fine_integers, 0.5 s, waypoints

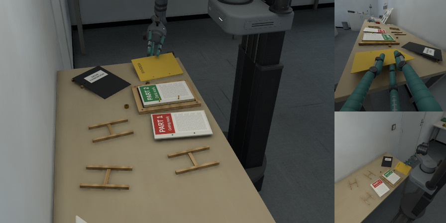R 390 -148 57, 32 93 -20, 66 -6 75, 34. Base. Camera 686 1379 814, -19 -79 -58, -97 24 0
38959,-14764,5672,-11127,-19813,-18191,3434,0,0,0

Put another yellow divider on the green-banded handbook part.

39717,-15123,4138,-13006,-17634,-16948,24,0,63,1
